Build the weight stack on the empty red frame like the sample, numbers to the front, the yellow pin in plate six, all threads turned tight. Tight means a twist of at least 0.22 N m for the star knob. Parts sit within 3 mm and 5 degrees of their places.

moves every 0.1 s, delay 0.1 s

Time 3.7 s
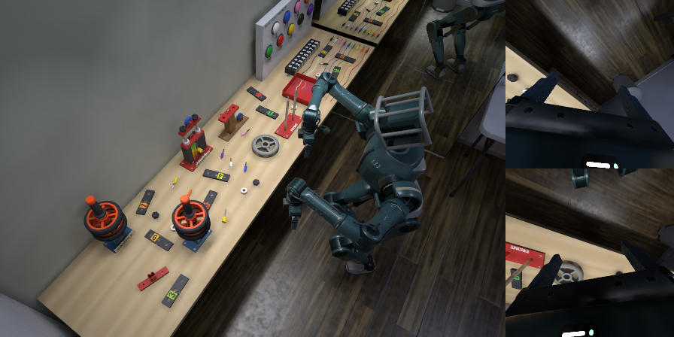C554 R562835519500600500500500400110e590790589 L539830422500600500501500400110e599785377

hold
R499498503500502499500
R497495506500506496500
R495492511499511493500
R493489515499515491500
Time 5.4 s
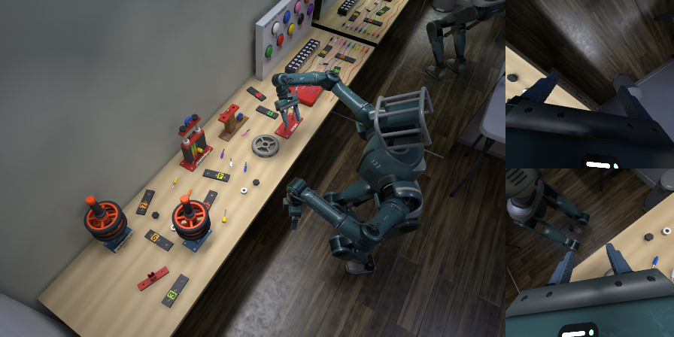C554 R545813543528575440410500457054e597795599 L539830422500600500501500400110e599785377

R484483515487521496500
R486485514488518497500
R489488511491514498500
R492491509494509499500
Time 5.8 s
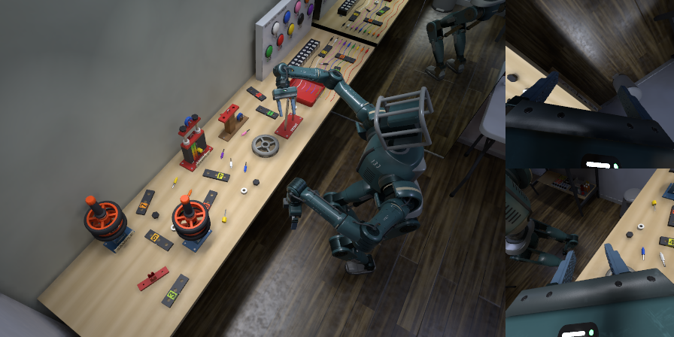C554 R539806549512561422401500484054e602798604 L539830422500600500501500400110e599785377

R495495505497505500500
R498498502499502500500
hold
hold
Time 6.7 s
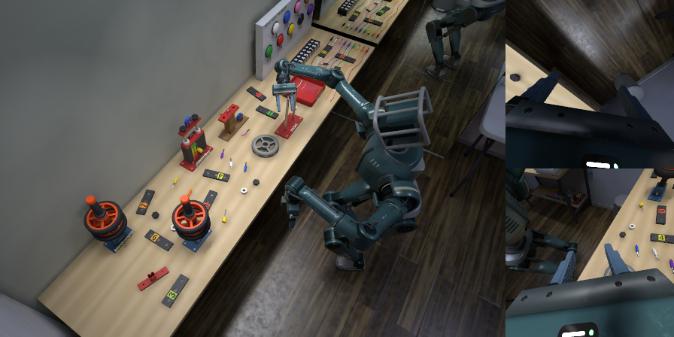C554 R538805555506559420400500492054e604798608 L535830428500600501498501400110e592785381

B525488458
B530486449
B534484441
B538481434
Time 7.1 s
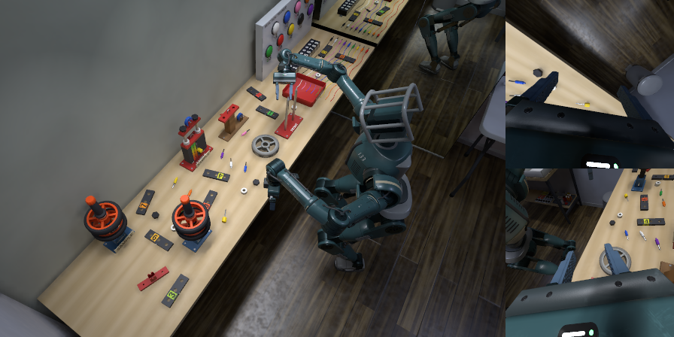C554 R537805580494559420400500508054e611798621 L514830454500600501483500402110e564785399

B541479429
B543478425
B543477424
B544477423
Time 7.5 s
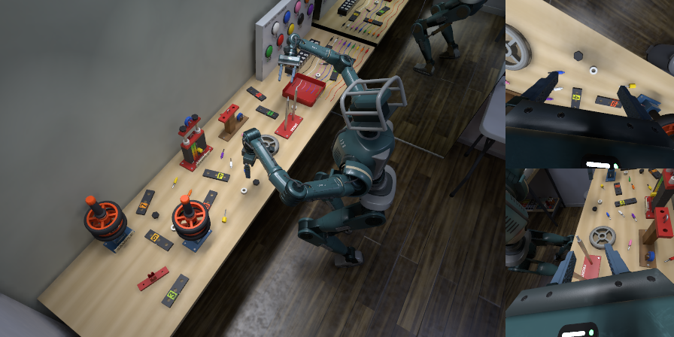C554 R543805616476559423405500530054e624798640 L492830498500600500461500408110e529785433

B543477424
B542478426
B540480430
B537482436
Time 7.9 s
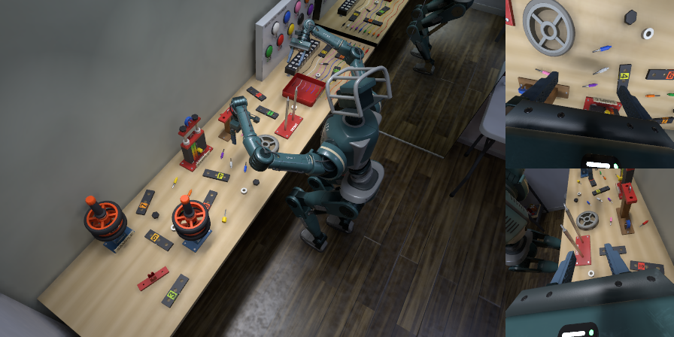C554 R555805646461559430413500549054e637798651 L482830541500600500443500418110e507785465

B533483442
B528486450
B523489459
B518492469
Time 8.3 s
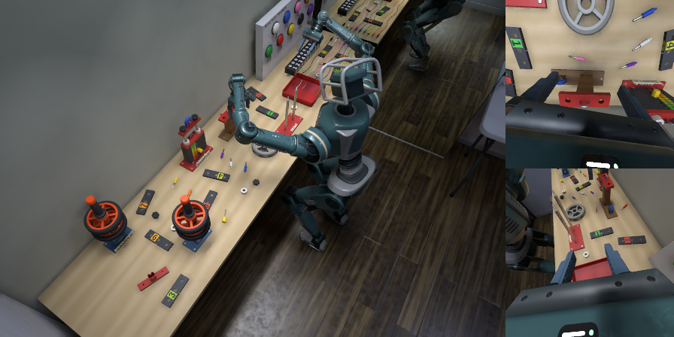C554 R571805671448559438423500564054e656798662 L480830581500600500429500430110e489785507

B512494479
R500500499 B506497491
hold
hold
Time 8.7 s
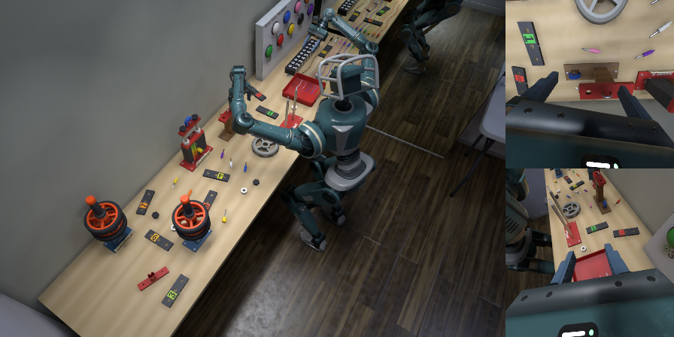C554 R575805676446559440426500567054e659798664 L481830590500600500426500433110e487785515

hold
hold
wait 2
R500499500 L500499500
R500494500e500494500 L500494500e500494500
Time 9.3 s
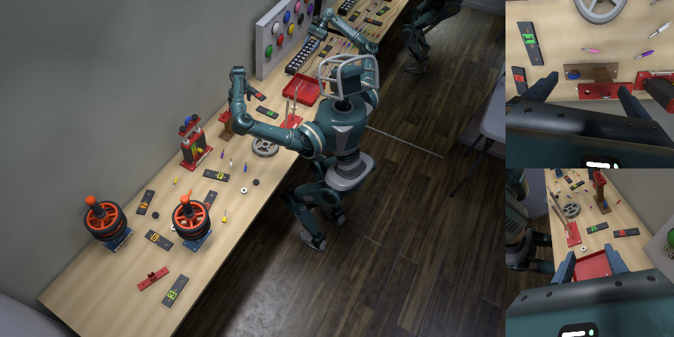C554 R575805676446559440426500567054e659798663 L481830589500600500426500432110e487785515

R500488500e500488500 L500488500e500488500
R500486500e500486500 L500486500e500486500
R500491500e500490500 L500491500e500490500
hold
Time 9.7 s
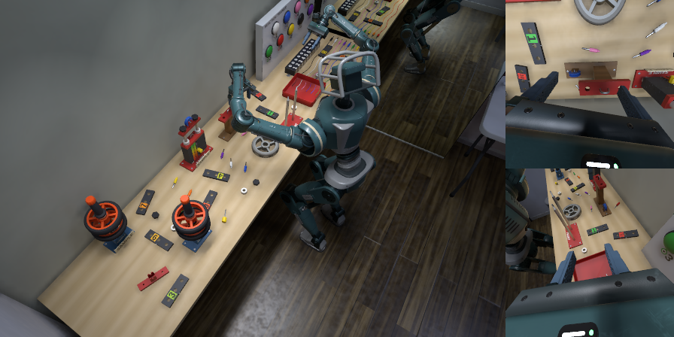C554 R575800676446559440425500567054e659793663 L481825589500600500426500433110e487780515

hold
hold
hold
L508503504
L517508509
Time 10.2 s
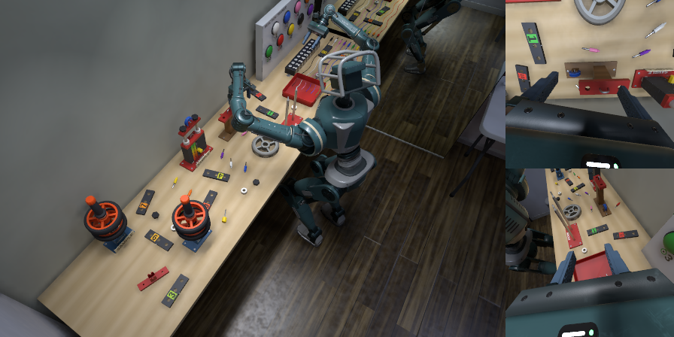C554 R575800676446559440426500567054e659793663 L482825590500600501426500432110e487780516

L527514515499499499500
L536519519498497498500
L545522522495493495500e505500532
L550523523491488491490e508501540
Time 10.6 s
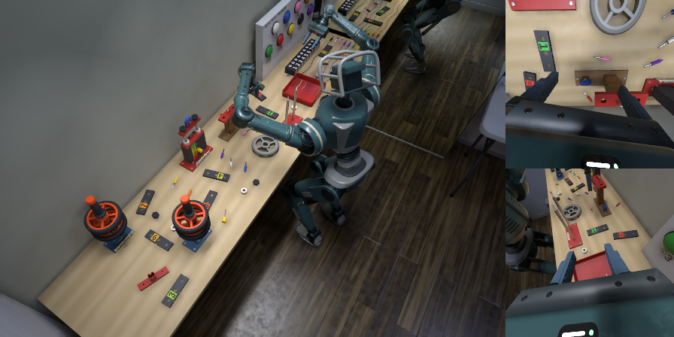C554 R575800676446559440426500567054e659793663 L494832597503600498429500430110e487781522

L551524524489484488500e510507543
L551524524490483486475e510513541
L552523525490483485500e511516538
L553522526491482483477
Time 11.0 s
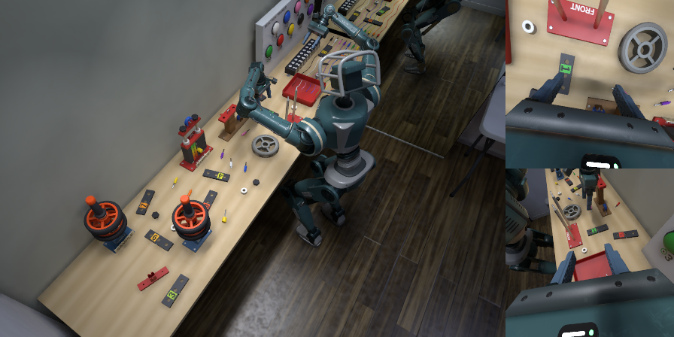C554 R575800676446559440426500567054e659793663 L517842608524596486447500415087e491783540

L553522527492482482500
L552521526493482482479
L553521527495482482500e510526524
L552521528496483483500
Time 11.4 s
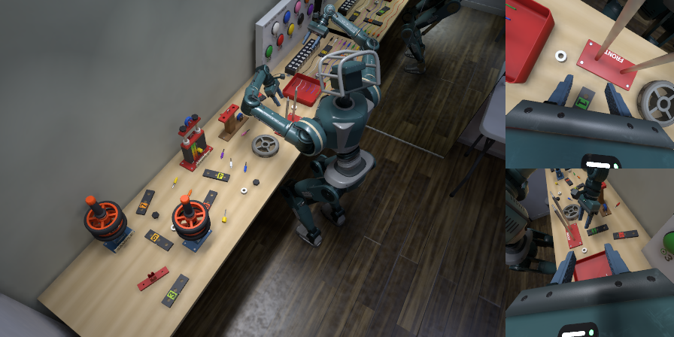C554 R575800676446559440426500567054e659793663 L543853622556582486476500403054e497797557

L546519526498486485500
L538516522499489488500
L527511515500492492500
Re500501500 L517507510501495495500e503518504
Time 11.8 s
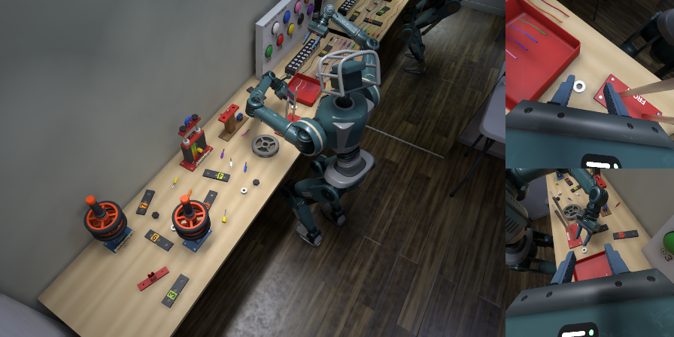C554 R575800676446559440426500567054e659793663 L561860631571570495493499400054e501808563

L508503505e501513501
L502501502500499499500
L500500500
hold
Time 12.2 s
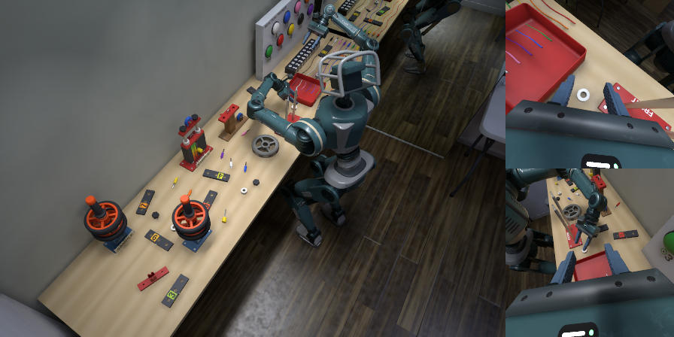C554 R575800676446559440426500567054e659793663 L563861633573568497496500400054e501811564

L499502500
L498507501
L497514502
L497521502
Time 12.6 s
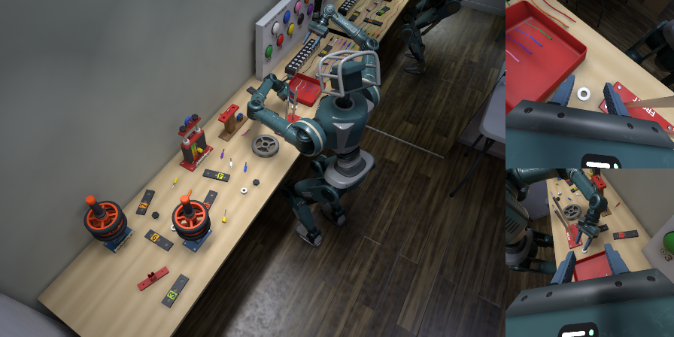C554 R575800676446559440426500567054e659793663 L562864633573568497495500400054e502813564

L496526503
L497525502
L499520501
L500515500
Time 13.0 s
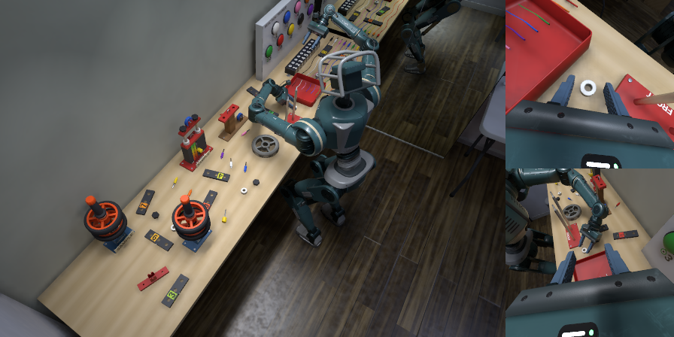C554 R575800676446559440426500567054e659793663 L561875634573568496495500400054e503820565

L500510500
L500505501
hold
L500500500
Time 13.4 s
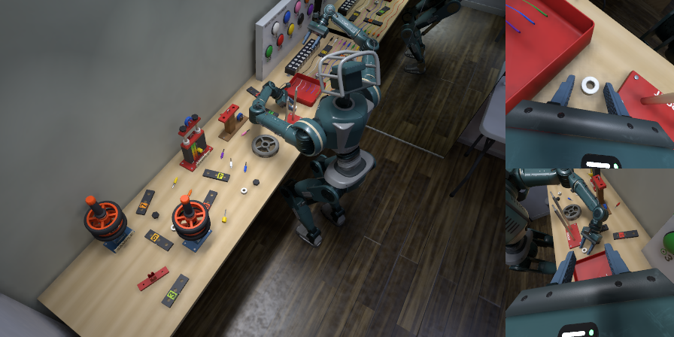C554 R575800676446559440426500567054e659793663 L561877634573568497495500400054e504821565

hold
L500500500500500500463
hold
L500501500
Le500495500
hold
L500500500500500500460
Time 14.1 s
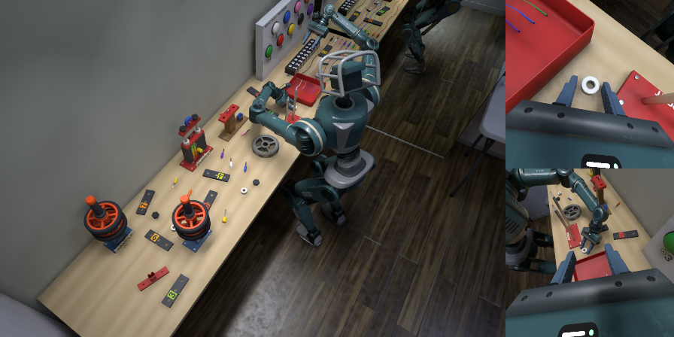C554 R575800676446559440425500567054e659793664 L561878634573568497495500400036e504820565

R500500500 L500500500500500500464
hold
L500499500
L500492500
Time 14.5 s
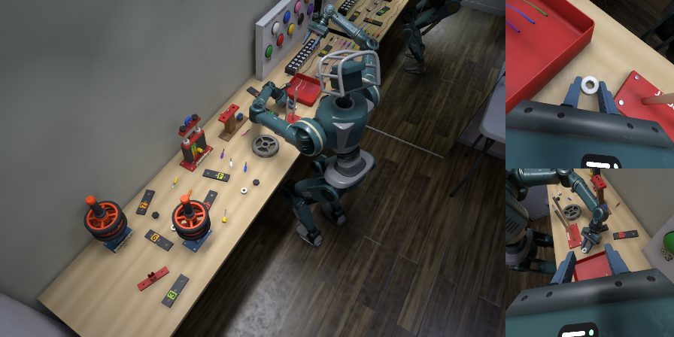C554 R575800676446559440426500567054e659793663 L561878634573568497495500400030e504820565

L499484500
L498478499
L496474497
L490467493
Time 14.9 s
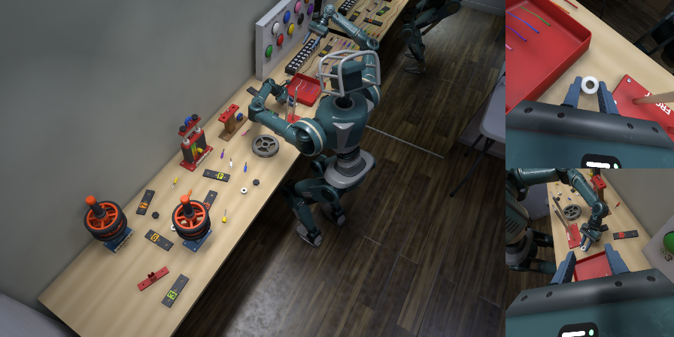C554 R575800676446559440426500567054e659793663 L560868634573568497496500400030e502815564

L484462488
Re500499500 L478459483e483476479
L474456478e482473476
L471457475
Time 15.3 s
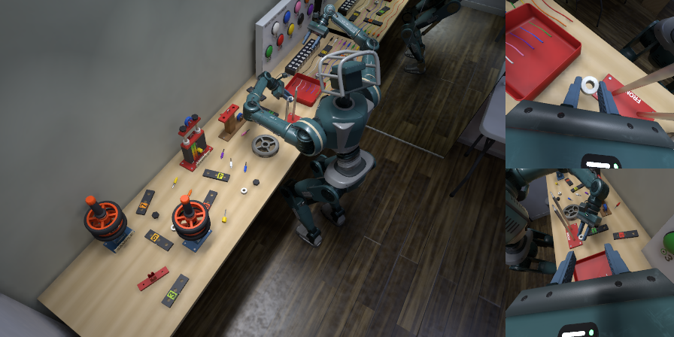C554 R575800676446559440426500567054e659793663 L551850626573568497496500400030e494805555

L471458473
L471460470
L472462467
L475464464500501500500
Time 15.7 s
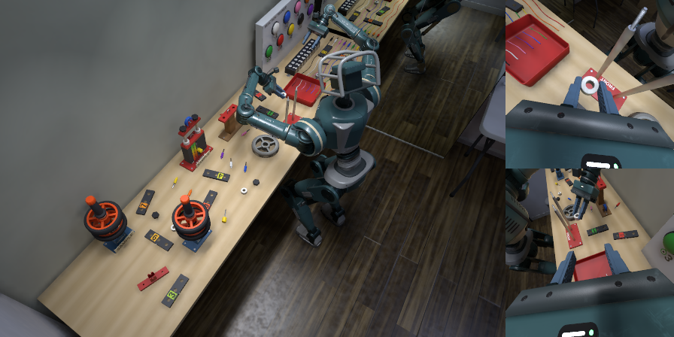C554 R575800676446559440426500567054e659793663 L538832613573568497496500400030e487798540

L477465462e490484463
L482466458e492483460
L489468456e494488460
L498472456
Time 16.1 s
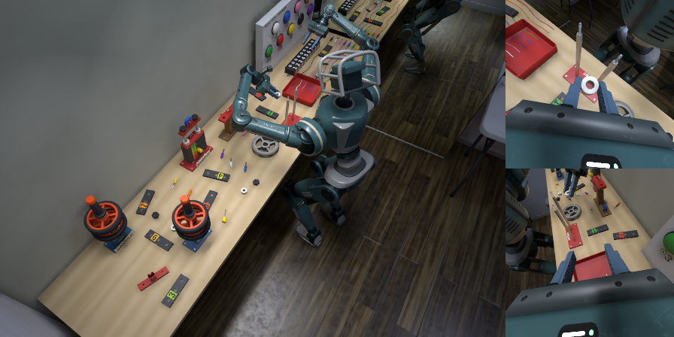C554 R575800676446559440425500567054e659793663 L531817595573568497496501400030e484791522

L507476458
L515482466
L518487475
L515492485499500500500
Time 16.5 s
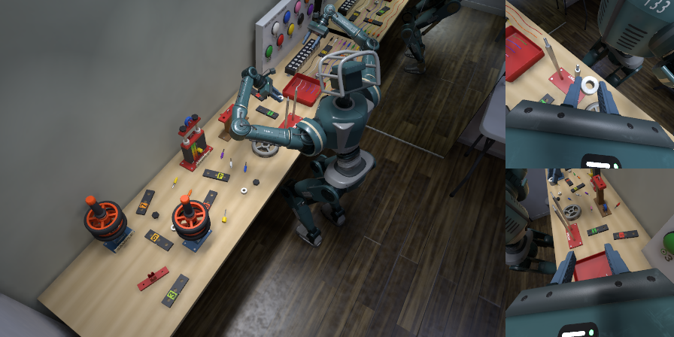C554 R575800676446559440425500567054e659793663 L536809579573568497495501400030e484790509

L511495491
L506498496500500500500
hold
L500500500
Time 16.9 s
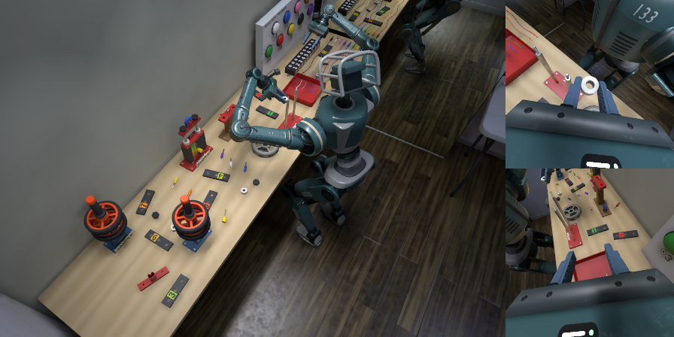C554 R575800676446559440425500567054e659793663 L539807577573568497496500400030e484789508

hold
L501500501
L504500508
L508500517
L511500523
L513502523501500500500
